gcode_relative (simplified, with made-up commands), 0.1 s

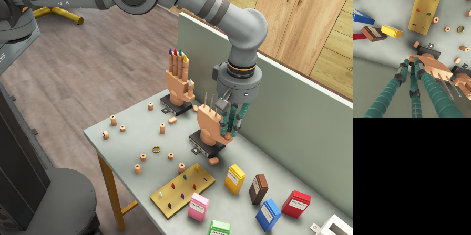R 740 -8 131, 6 -1 -100, -96 -29 -5, 18. Base. Camera 625 -529 682, -5 70 -71, 99 11 4

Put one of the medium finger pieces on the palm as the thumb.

G91 G1 X0.0 Y0.0 Z0.0 A0.0 B0.0 C0.0 S31.3
